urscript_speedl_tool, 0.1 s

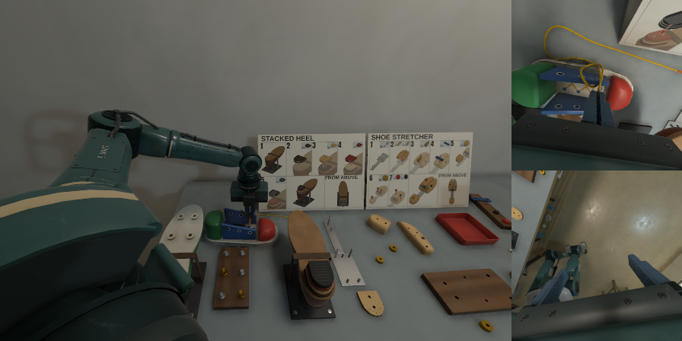R 455 186 -185, 0 100 0, 73 0 -68, 110. L -18 493 467, 0 100 0, 100 0 -3, 3. Base. Head 43 34. Camera 587, 0 56 83, 100 0 0

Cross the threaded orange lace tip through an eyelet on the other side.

speedl(in_tool([0.000, 0.000, 0.000, 0.00, 0.00, 0.00]), a=5) # right
rq_move(0) # right
speedl(in_tool([-0.011, 0.002, 0.051, 0.09, 0.00, -0.18]), a=5) # left
rq_move(254) # left
set_base([0.000, 0.000, 0.00])
set_head([0.00, 0.00])
